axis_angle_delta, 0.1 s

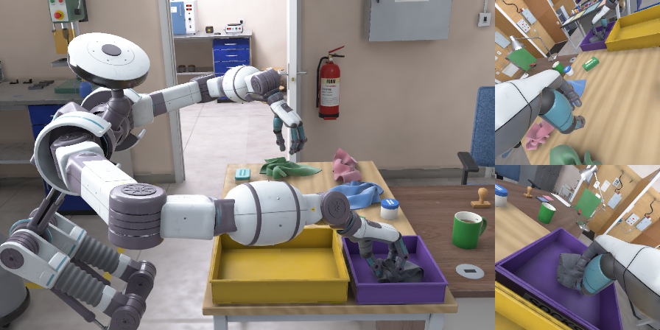R 933 -421 39, 21 2 -98, 97 9 21, 8, tips 15 44 153, 29 70 153, 6 75 154. L 721 159 166, 0 0 -100, -76 64 0, 24, tips 22 -36 153, 30 -80 155, 6 -80 155. Base. Camera 621 -1490 757, -3 93 -37, 100 2 -3

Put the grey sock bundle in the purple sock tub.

right position: -0.2 0.0 -0.3; rotation: 0.40 0.57 -0.72 0.1; gripper: 0.0; thumb: 0.9 2.7 -1.0; index: 0.0 -1.5 -0.6; middle: 0.1 -0.9 -0.3
left position: 0.0 0.0 0.0; gripper: 2.4; thumb: 0.0 0.0 0.0; index: 0.0 0.0 0.0; middle: 0.0 -0.1 0.0
base: 0.0 0.0 0.0
